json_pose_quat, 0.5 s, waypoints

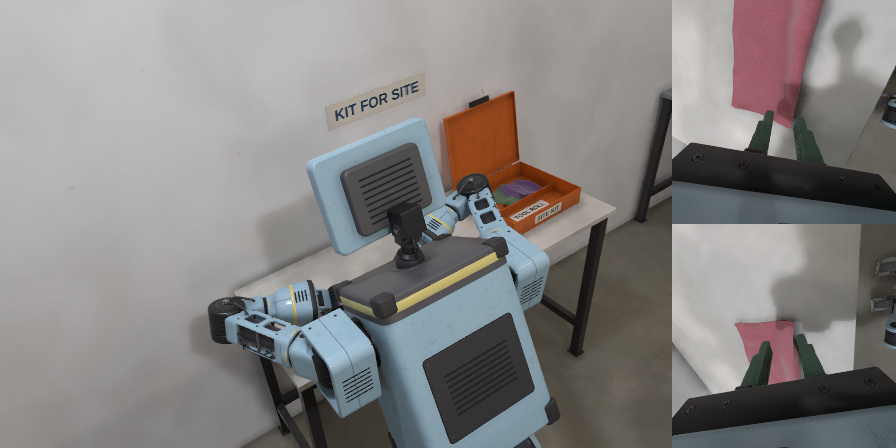R 383 -114 55, 37 4 -93, -93 -2 -37, 34. L 389 95 40, 41 -6 -91, -91 3 -41, 28. Base. Camera -680 534 1213, 75 -34 -56, -49 -86 -13
{"right": {"position": [0.383, -0.114, 0.055], "rotation": [0.147, -0.704, 0.685, -0.121], "gripper": 0.034}, "left": {"position": [0.389, 0.095, 0.040], "rotation": [0.130, -0.676, 0.706, -0.166], "gripper": 0.028}, "base": [0.000, 0.000, 0.000]}

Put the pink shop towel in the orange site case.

{"right": {"position": [0.401, -0.096, 0.083], "rotation": [0.060, -0.810, 0.578, -0.079], "gripper": 0.040}, "left": {"position": [0.399, 0.110, 0.070], "rotation": [0.112, -0.681, 0.709, -0.141], "gripper": 0.037}}
